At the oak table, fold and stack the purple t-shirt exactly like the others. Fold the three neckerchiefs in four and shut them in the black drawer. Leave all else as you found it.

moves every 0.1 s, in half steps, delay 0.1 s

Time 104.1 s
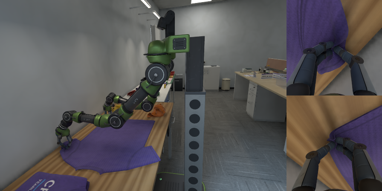C515 R410649609500600500581500442000t500495646i512511647m488511647e508609580 L359649496500600500401500486000t500506646i512491647m488491647e461594479

R503508499m500495500 Lt500495500i500505500
Ri500494499m500494499 Lt500500499i500506499m500506499
Ri500499499m500494499 Lt500500499i500507499m500502499
Rm500496499 Lt500493497i500505498m500506498
Rt500510495i500492497m500493497 Lt500484493i500511495m500512495
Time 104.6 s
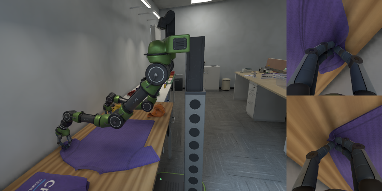C515 R411649609500600500581500442000t500494646i512510647m488508647e508609580 L359649496500600500401500486000t500506646i512493647m488493647e461594479

Rt500518490i500486494m500486493 Lt500476487i500517491m500518491
Rt500524485i500481491m500481490 Lt500475485i500519490m500520490
Rm500482491
hold
Rt500522487
R503504499 L506502499
R506496499501500503500 L511486497501502503500
R508490498502498504500 L518466494501504506500
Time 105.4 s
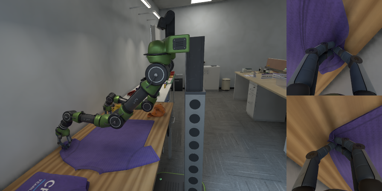C515 R411649609500600500581500442000t500496645i512509646m488507646e508610580 L359649496500600500401500486000t500505646i512494647m488493647e461594479

R513482498503498507500 L525450494503504507500
R517476496502496508500 L530442493502504508500
R518474494502496508500 L536442492502504508500
R517476496502496508500 L540446489500506507500
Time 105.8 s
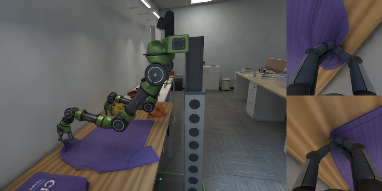C515 R413646608495600501582504443000t500496645i512508646m488507646e512611580 L363640495495600501401495488000t500505646i512494647m488493647e467600477

R517478496502496508500 L542450489500506507500
R519480496502496508500 L545452488500506507500
R522480495502496508500 L550454488502504508500
R524482496503496507500 L555456487503504507500
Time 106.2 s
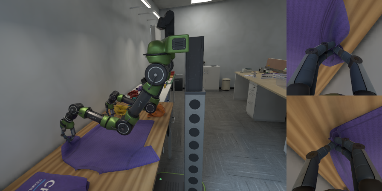C515 R415642608491600502583509445000t500496645i512508646m488507646e516613579 L371632493490599502401490492000t500505646i512494647m488493647e474605475

R525482494503496507500 L558460487503504507500
R526484495502496508500 L561464486500504507500
R526486495502496508500 L562468484500504507500
R528488496502496508500 L564472484500504507500
